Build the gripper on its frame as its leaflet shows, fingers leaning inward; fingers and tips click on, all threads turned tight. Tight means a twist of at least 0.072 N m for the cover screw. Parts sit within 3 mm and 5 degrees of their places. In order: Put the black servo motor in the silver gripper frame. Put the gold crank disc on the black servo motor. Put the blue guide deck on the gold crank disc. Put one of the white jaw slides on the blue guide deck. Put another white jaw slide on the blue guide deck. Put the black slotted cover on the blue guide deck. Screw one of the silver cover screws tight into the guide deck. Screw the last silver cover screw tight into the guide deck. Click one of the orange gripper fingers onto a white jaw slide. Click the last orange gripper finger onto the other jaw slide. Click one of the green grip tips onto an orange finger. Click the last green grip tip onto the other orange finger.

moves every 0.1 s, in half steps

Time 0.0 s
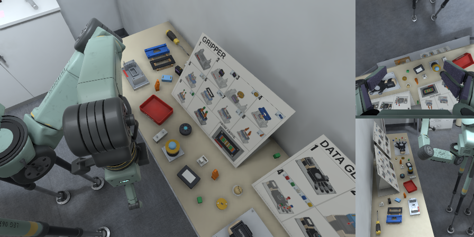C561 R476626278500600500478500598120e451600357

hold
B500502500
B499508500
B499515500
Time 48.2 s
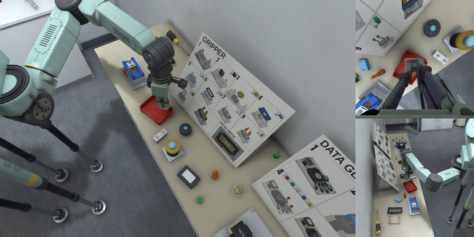C561 R488671362501600500486500401009e419610416

R426492613501452503500
R427492610501454503500
R427492610499454502500
R427492611499454502500
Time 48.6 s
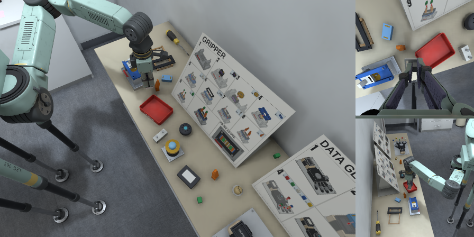C561 R471669386501600499521499402009e391609421

R429492604501456503500
R437496596502458501500
R445502586502462501500
R462514556500476500500
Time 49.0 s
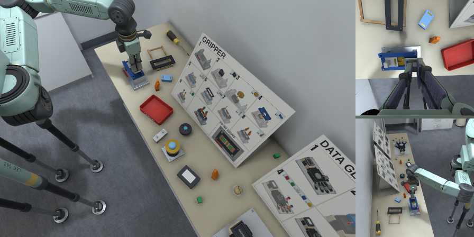C561 R458669405500600500548499412009e370609420

R481524527502490501500
R494520511502496501500e497512503
R499510502e499510504
hold
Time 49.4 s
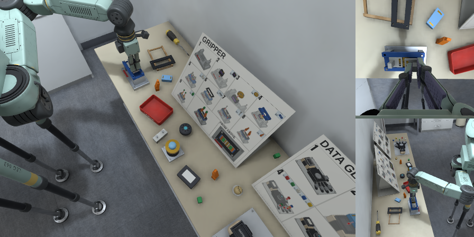C561 R457672407500600500551500414009e367612420

hold
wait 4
R500504500
R500510500
R500512500
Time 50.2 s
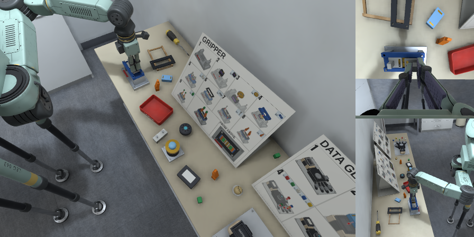C561 R457673407500600500550500414009e367612421

R500512500
hold
hold
R500500500501500498500
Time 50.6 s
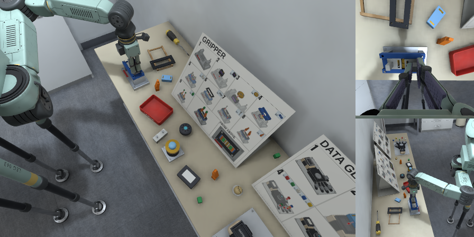C561 R457675407500600500550500414009e367613421

hold
hold
R500506500499500502500
R502510501499500504500
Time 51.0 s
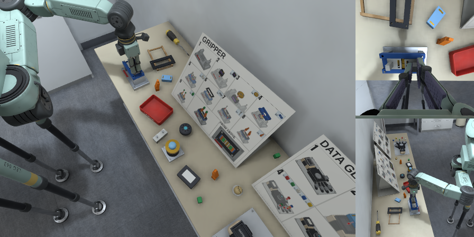C561 R457675407501600500550500414009e367613421

R502508501
hold
hold
R500502500500500500510
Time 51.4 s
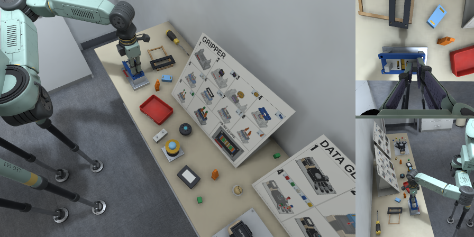C561 R457676407500600500550500414009e368613421

hold
hold
hold
hold
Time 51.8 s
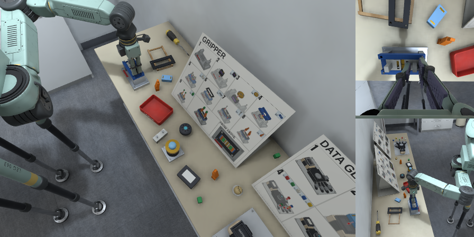C561 R457676407500600500550500414019e368613421

hold
R500494500
R500482500
R500472500
R498470499
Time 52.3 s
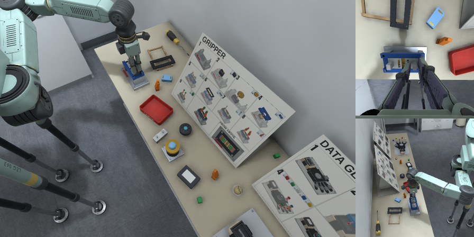C561 R457673407500600500550500414019e368612421

R498478499
R500488500
hold
hold
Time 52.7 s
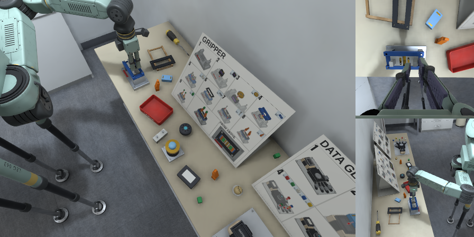C561 R457670407500600500550500414019e368610420

R511498511500502500540
R525496524500504500540
R547508545500506500540
R567524566500510500540
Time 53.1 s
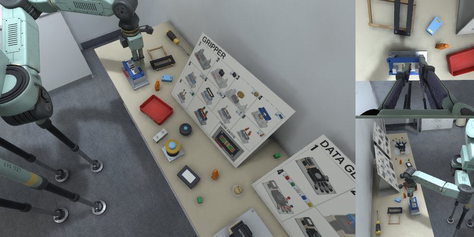C561 R462670413500600500548500412020e373611421

R581536579500512500540
R583540580501512498540
R575542573503512499538
R565542565503510499500
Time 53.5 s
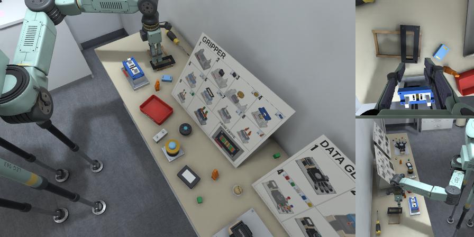C561 R479678429499600499540499408050e390618424

R544540542503506497500
R520534520503504497500
R506522507
R503510503501500498500
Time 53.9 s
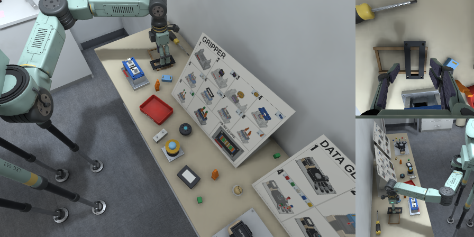C561 R485685435500600500537500407071e396623425

hold
hold
hold
R498514499500500500494
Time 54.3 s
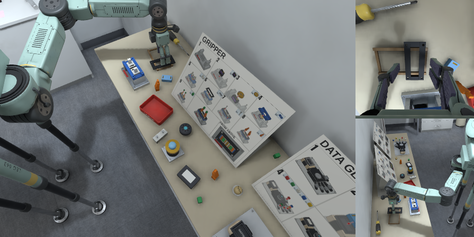C561 R485686435500600500537500407071e395623425

R498530499
R500534500
R502528501
R500516500
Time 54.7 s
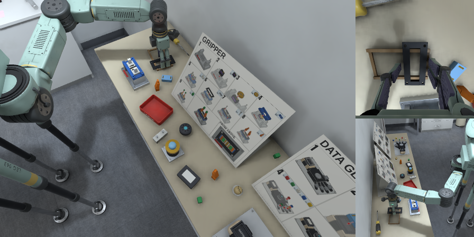C561 R485692435500600500537500407065e395626426

hold
hold
hold
R500500500500500500478
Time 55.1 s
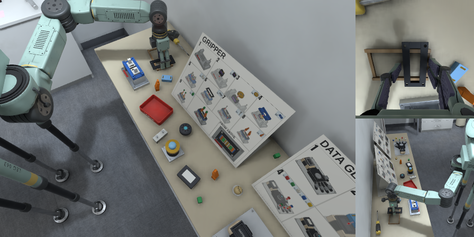C561 R485693435500600500537500407064e395626426

hold
hold
hold
hold
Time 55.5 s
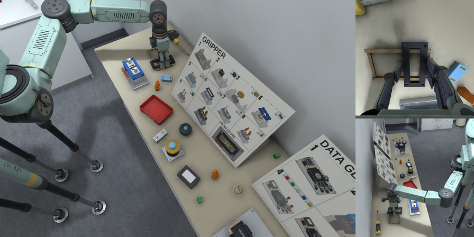C561 R485693435500600500537500407055e395626426

hold
R500492500
R499476497
R489452489500516500500
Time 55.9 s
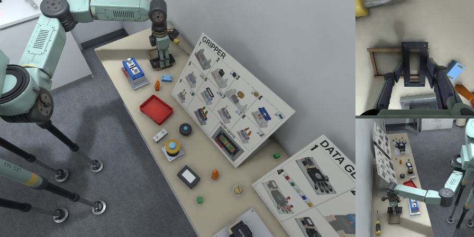C561 R485689435500600500536500407055e395625425

R472428477500540500500
R459424466500558500500
R450436456500570500500
R447452453499576502500
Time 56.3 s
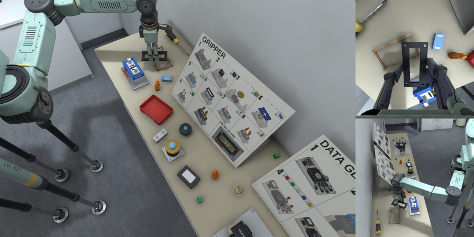C561 R475675427501600501491501400055e386619424

R443458453499578502500e449498498
R442464455499578502500
R441468459499578502500
R437476464499578502500
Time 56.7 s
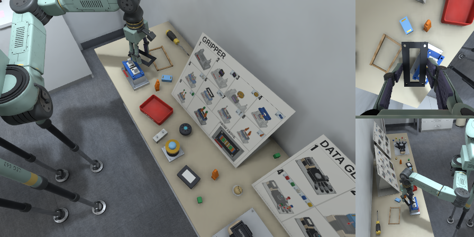C561 R463667417501600501437501422055e375618424

R433490473497574501500
R444506484497558501500
R467522492499534502500
R486526497499516502500
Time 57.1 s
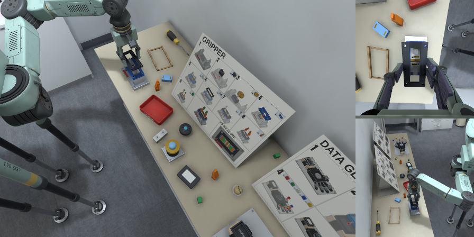C561 R453668414501600500414501448055e364623423

R496518500
hold
R500502500
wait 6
R501506498
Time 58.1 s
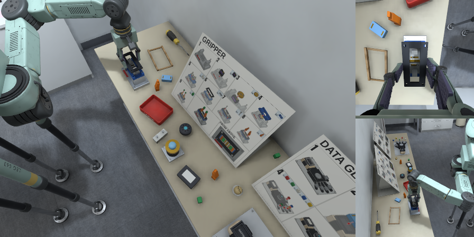C561 R453670414500600500413500450055e364624423

R501514496
R501518498
R500518500
R500518500
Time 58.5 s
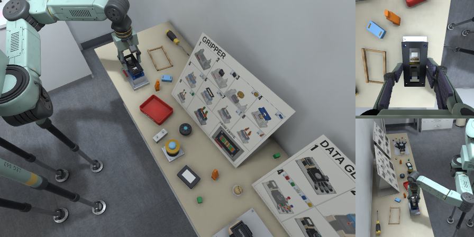C561 R453674414500600500413500450055e364626423

R500518500
R500518500
R500516500
R500510500
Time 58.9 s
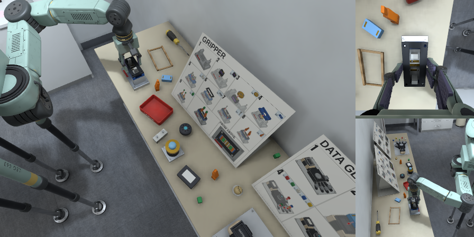C561 R453677414500600500413500450055e364628423

hold
hold
R500502500500500500510
hold
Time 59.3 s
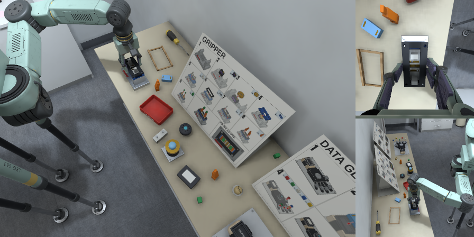C561 R453678414500600500413500450058e364628423

hold
hold
R500494500
R500488500
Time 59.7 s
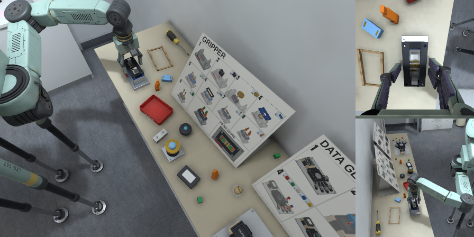C561 R453677414500600500413500450065e364628423

R500484500
R500484500
R500486500
hold
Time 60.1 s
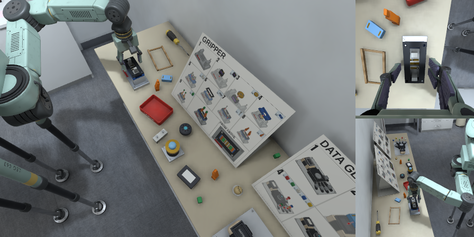C561 R453674414500600500413500450065e364626423

hold
hold
R500486500500500500460
R502470494500498500460
